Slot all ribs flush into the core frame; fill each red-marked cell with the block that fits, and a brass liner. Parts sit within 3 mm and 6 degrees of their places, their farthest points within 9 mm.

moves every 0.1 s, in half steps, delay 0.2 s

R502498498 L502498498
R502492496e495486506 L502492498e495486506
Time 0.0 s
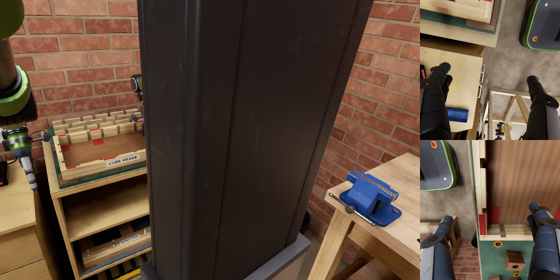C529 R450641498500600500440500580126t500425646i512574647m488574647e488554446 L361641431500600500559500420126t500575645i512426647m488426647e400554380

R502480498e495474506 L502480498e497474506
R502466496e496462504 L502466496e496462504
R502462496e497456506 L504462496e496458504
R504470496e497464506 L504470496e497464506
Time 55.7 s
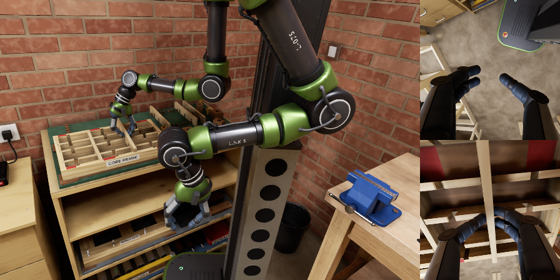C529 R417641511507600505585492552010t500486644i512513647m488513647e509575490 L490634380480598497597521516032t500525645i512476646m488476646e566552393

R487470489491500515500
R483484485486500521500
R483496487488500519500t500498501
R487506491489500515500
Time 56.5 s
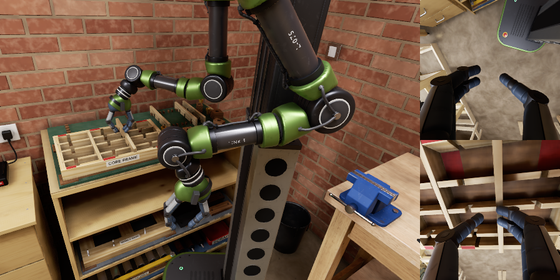C529 R413636509494600497585507552021t500480645i512518645m488519647e511575489 L490634380480598497597521516032t500525645i512476646m488476646e566551393

R500552498i500501502
R500554496
R502560496i500503503
R502568496i500505504m500504504
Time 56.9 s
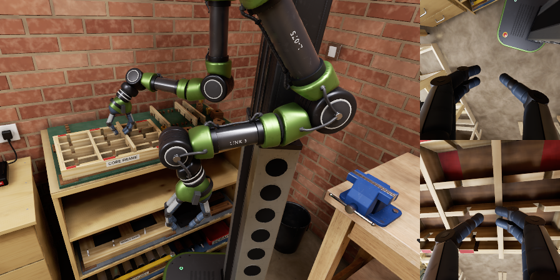C529 R413639510493600497585507552018t500480645i512516643m488515643e511575489 L491634380479598497596521516032t500525645i512476646m488476646e566551393

R500568494i500506506m500506506
R490506503500500498500t500498501i500511508m500510508 L490500503
Rt500498500i500513509m500513509
Ri500516509m500516509
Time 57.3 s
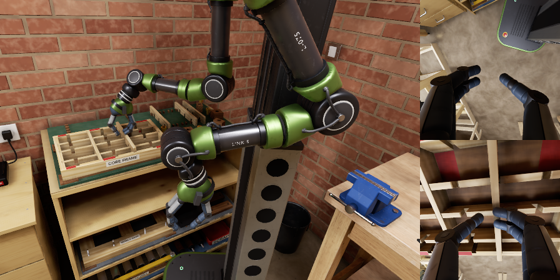C529 R414639510494600498585506552017t500480646i512514643m488514643e510575490 L491635380479598497596521516032t500525645i512476646m488476646e565552393

Ri500514506m500514506
Ri500512505m500512505
R504518504i500511503
R504518504i500511503
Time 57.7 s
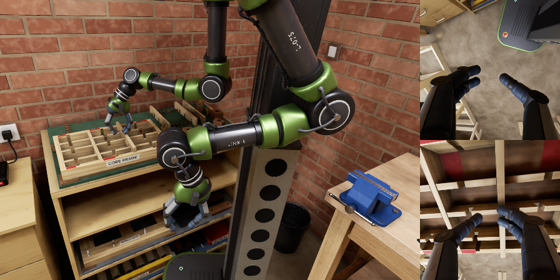C529 R412638509495600498585505552025t500478645i512521648m488521648e510575490 L490634380480598497597521516032t500525645i512476646m488476646e566551393

R502516504m500510502
R502514502
R502512502i500511502
R502506502
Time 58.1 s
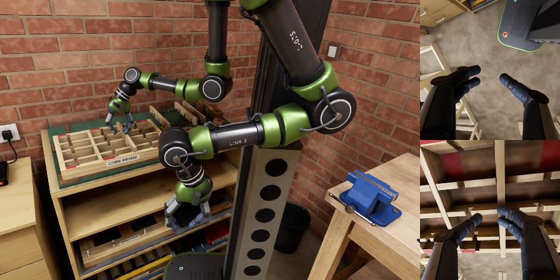C529 R412638509494600498585506552025t500478645i512521648m488521648e510575490 L490634380480598497597521516032t500525645i512476646m488476646e566551393

R504494504i500510501
R504482504m500509501
R504470502i500505500m500506500
R502468500i500495498m500497498
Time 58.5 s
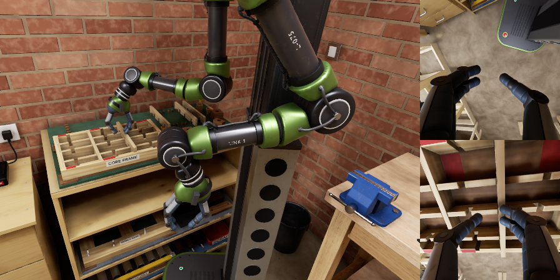C529 R412637510495600498585506552033t500478645i512529649m488528649e511575489 L490634380480598497597521516032t500525645i512476646m488476646e566551393

Ri500492498m500492498
Ri500492498m500492498
R500496500
hold
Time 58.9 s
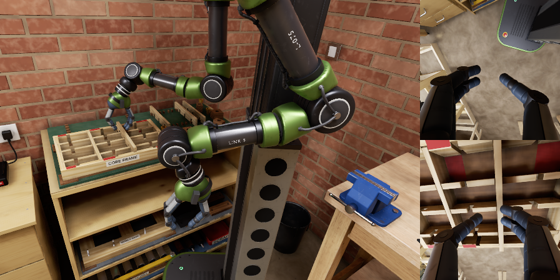C529 R413633510494600498585506552028t500478645i512523647m488523647e511575489 L490634380480598497597521516032t500525645i512476646m488476646e566551393

hold
R500500500
hold
hold
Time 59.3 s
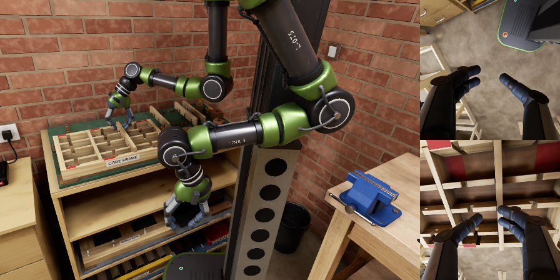C529 R413633510494600498585506552026t500478645i512521647m488521647e511575489 L490634380480598497597521516032t500525645i512476646m488476646e566551393

R502502500
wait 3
R510506503502500498500t500494500i500505500m500505500
R519512506503500494500t500493500i500506500m500506500
R525516508503500492500
R525516508503500490500
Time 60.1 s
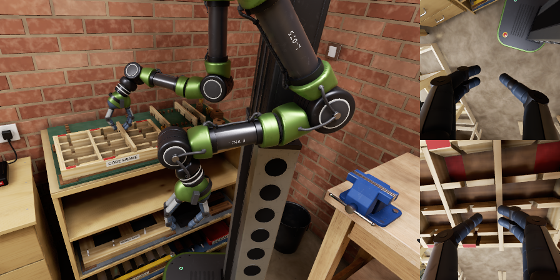C529 R413633510495600498585505552030t500476645i512523647m488523647e512575489 L490634380480598497597521516032t500525645i512476646m488476646e566551393

R519510506
hold
hold
hold
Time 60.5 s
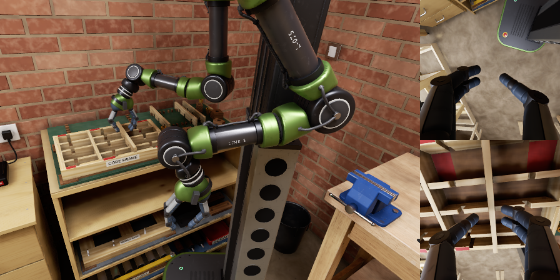C529 R417636511499600500585501552039t500472645i512527647m488527647e512575489 L490634380480598497597521516032t500525645i512476646m488476646e566551393

hold
R500512498t500505500i500495500m500495500
R500522498
R502530500i500495500m500495500
R502532500t500505500i500495500m500495500
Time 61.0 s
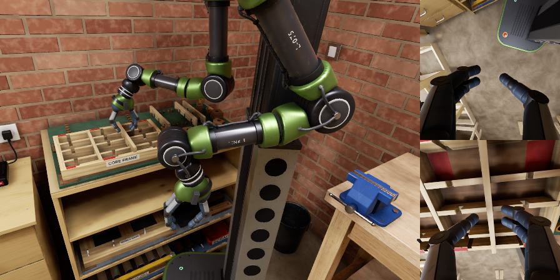C529 R417637511500600500585500552032t500475645i512524647m488524647e512575489 L490634380480598497597521516032t500525645i512476646m488476646e566551393

R500528500t500505500i500495500m500495500
R500522500i500495500m500495500
R500512500t500505500i500495500m500495500
Rt500505500i500495500m500495500
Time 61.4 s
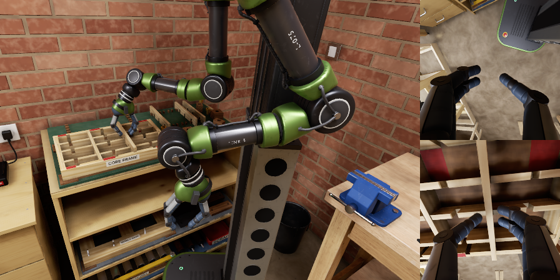C529 R417641512500600500585500552023t500480645i512519647m488519647e511575489 L490634380480598497597521516032t500525645i512476646m488476646e566551393

Ri500495500m500495500
Rt500505500i500494500m500495500
Rt500505500i500494500m500495500
Rt500499500i500494500m500495500
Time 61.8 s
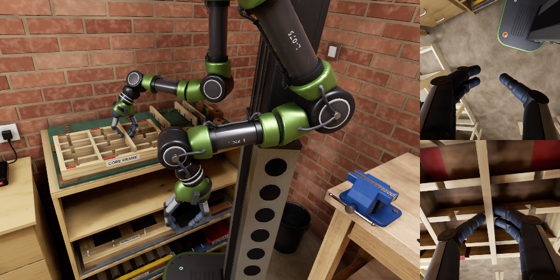C529 R417643512500600500585500552012t500485645i512514647m488514647e511575489 L490634380480598497597521516032t500525645i512476646m488476646e566551393

Rt500506498i500495498m500495498
Rt500519491i500485493m500486493
Rt500530482i500478487m500478488
R500500498t500532479i500475486m500476487
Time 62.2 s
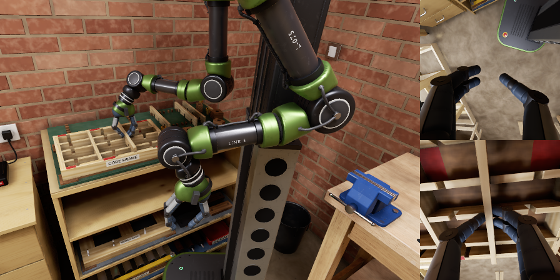C529 R417643512500600500585500552007t500486645i512510647m488510647e511575489 L490634380480598497597521516032t500525645i512476646m488476646e566551393

R500498498t500532480i500475486m500476487
R500494498t500530481m500475487
R500486500i500474486
R500478500
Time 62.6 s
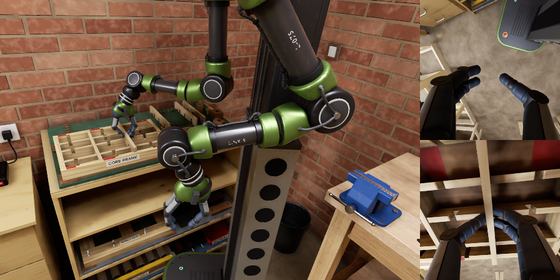C529 R417643512500600500585500552005t500488644i512510646m488510646e511575489 L490634380480598497597521516032t500525645i512476646m488476646e566551393

R500468500
R500460498
R500456498
R500450498
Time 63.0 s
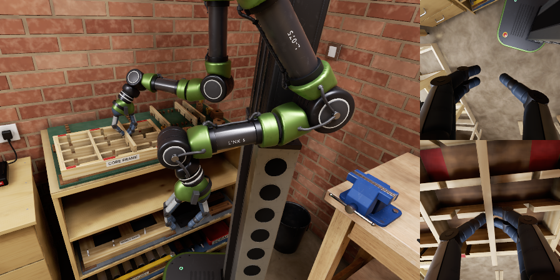C529 R417639512500600500585500552005t500488644i512510646m488510646e512575489 L490634380480598497597521516032t500525645i512476646m488476646e566551393

R500456500
R502470500
R502492500
hold
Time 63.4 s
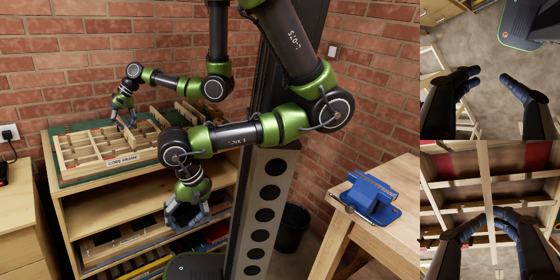C529 R417632511500600500585500552005t500488644i512511646m488511646e512575489 L490634380480598497597521516032t500525645i512476646m488476646e566551393

hold
hold
hold
B501500499
Rt500529483m500474486 B507505496
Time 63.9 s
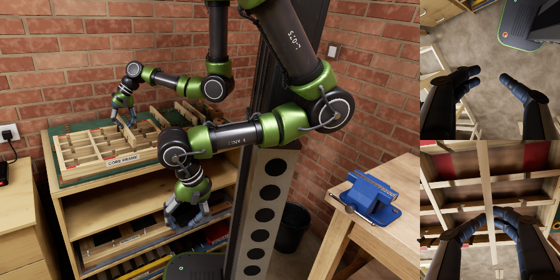C529 R417633512500600500585500552005t500488644i512511646m488511646e512575489 L490634380480598497597521516032t500525645i512476646m488476646e566551393

B520512491
B534521486
B543526483
B547528481
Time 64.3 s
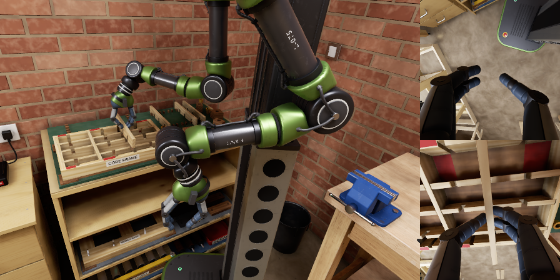C529 R415632511499600499586501551005t500488644i512511646m488511646e506575484 L486634379479598496597521514032t500525645i512476646m488476646e557551388

R494500495 B544526482
B535521485
B522513491
R517494509500500502500
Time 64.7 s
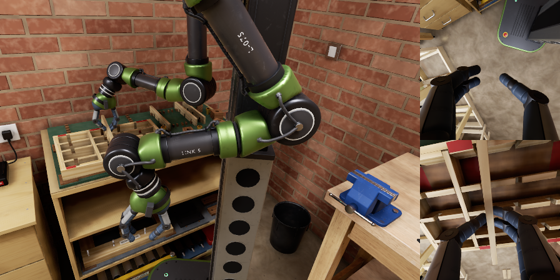C529 R396633503501600500589499546005t500488644i512511646m488511646e490575474 L458635366480598499598520509033t500525645i512476646m488476646e537551375

R515496509
hold
hold
hold
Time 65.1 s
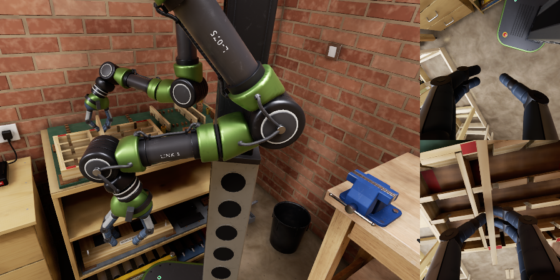C529 R396633504500600500589500545005t500488644i512511646m488511646e489575472 L458634367479598498598521508033t500525645i512476646m488476646e535551374

hold
hold
hold
hold
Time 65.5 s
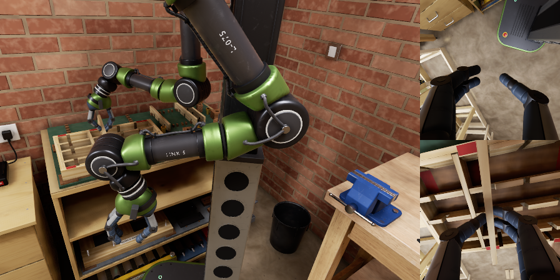C529 R396633503500600500589500545005t500488644i512511646m488511646e489575473 L458634367479598498598521508033t500525645i512476646m488476646e534551374

hold
hold
hold
hold
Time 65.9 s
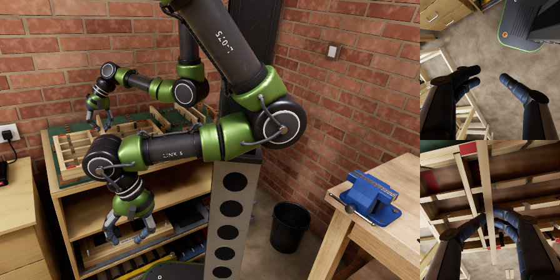C529 R396633503500600500589500545005t500488644i512511646m488511646e489575473 L458634367479598498598521508033t500525645i512476646m488476646e534551374

R502490500500494500500
R506480501500486500500
R510474505500470500500
R515476507502452500500
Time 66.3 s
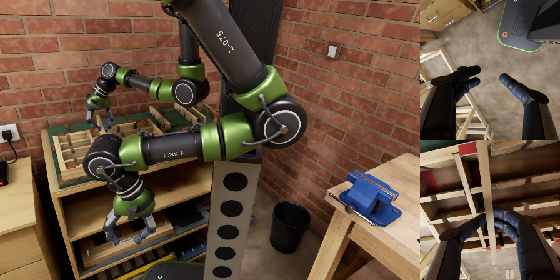C529 R396632503500600500588500547005t500488644i512511646m488511646e489575473 L458634367479598498598521508033t500525645i512476646m488476646e534551374

R517482507506434503500t500528484i500473485m500474485
R519486506511422507500
R519488506517418515500
R519488506522418518500
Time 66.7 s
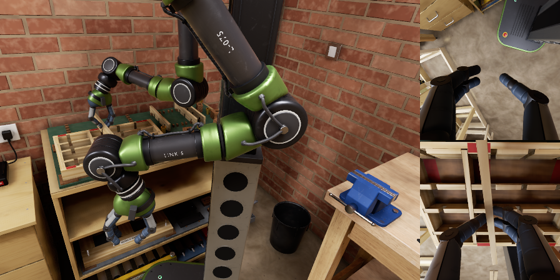C529 R398629505499600502573500568005t500488644i512510646m488511646e487575473 L458634367479598498598521508033t500525645i512476646m488476646e534551374

R520490504528420522500
R520494504532420523500
R520496504536422521500
R520496504538420517500
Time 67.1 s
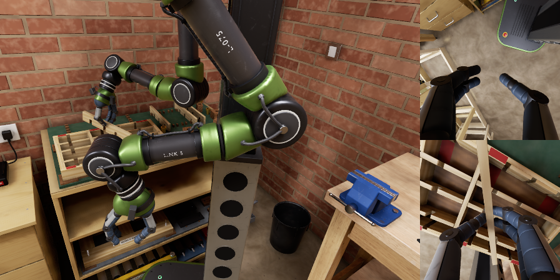C529 R401627506483598513531493595005t500488644i512510646m488510646e490575471 L458634367479598498598521508033t500525645i512476646m488476646e534551374

R520496504537420511500
R521498506537420505500
R519498506536420501500
R519500508536418497500
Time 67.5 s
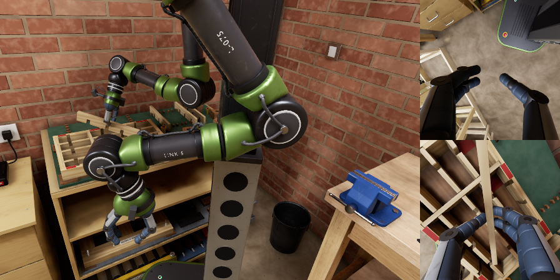C529 R404627507468592522489474596005t500488644i512510646m488510646e494574468 L458634367479598498598521508033t500525645i512476646m488476646e534551374

R521500508536418493500
R521500508535418489500
R519500508533418487500
R519500508533418487500
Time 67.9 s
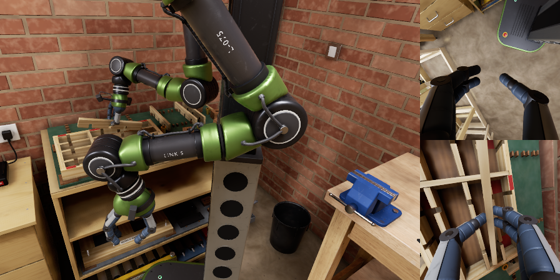C529 R407627509460589523453459578005t500488644i512510646m488510646e496573468 L458634367479598498598521508033t500525645i512476646m488476646e534551374

R519500508533418487500
R519502508533418485500
R519502508533418485500
R519502508531418485500
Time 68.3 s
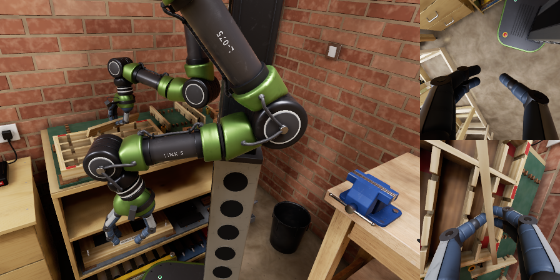C529 R410627510456587520422452540005t500488644i512510646m488510646e498573468 L458634367479598498598521508033t500525645i512476646m488476646e534551374

R521502508529418484500
R519502508529416482500
R521500510526416478500
R523500512520420472500
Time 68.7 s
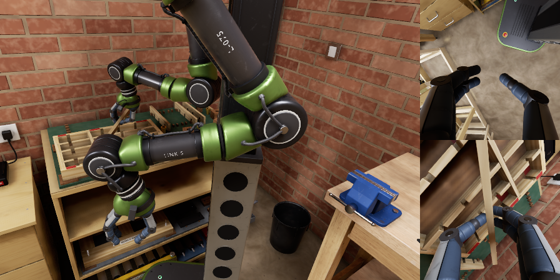C529 R413627512455588514411456493005t500488644i512510646m488510646e501572468 L458634367479598498598521508033t500525645i512476646m488476646e534551374

R538502521507436459500
R555506530494456446500
R580516543485476445500
R595526550484490451500
